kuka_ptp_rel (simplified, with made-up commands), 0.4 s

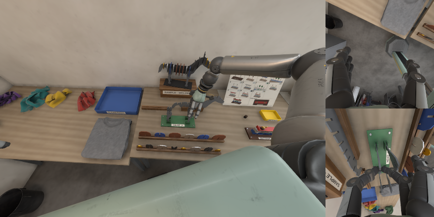R joints 101 60 -122 98 -58 16 -33, 504 -329 161, -3 27 -96, -95 30 11, 4, tips 0 -11 145, 23 79 145, 0 11 146, -23 79 145. L joints 14 135 -4 125 -72 43 -146, 340 445 460, 0 0 -100, 0 -100 0, 126, tips 0 76 145, 23 -74 147, 0 -74 147, -23 -74 147. Torso joints 885. Base. Head -16 53. Camera 125 -21 753, 57 -17 -80, -28 -96 0

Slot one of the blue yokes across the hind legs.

R: PTP_REL {A1 2.34, A2 0.43, A3 0.97, A4 1.72, A5 -2.95, A6 0.41, A7 1.21}
R: GRIP(19.1)
R: SET_thumb({thumb_x 0.0, thumb_y -5.5, thumb_z 0.1})
R: SET_index({index_x 0.0, index_y 21.5, index_z -13.4})
R: SET_middle({middle_x 0.0, middle_y 4.0, middle_z -0.2})
R: SET_ring({ring_x 0.0, ring_y 21.5, ring_z -13.4})
L: PTP_REL {A1 0.08, A2 -0.02, A3 -0.08, A4 0.02, A5 -0.02, A6 -0.02, A7 -0.04}
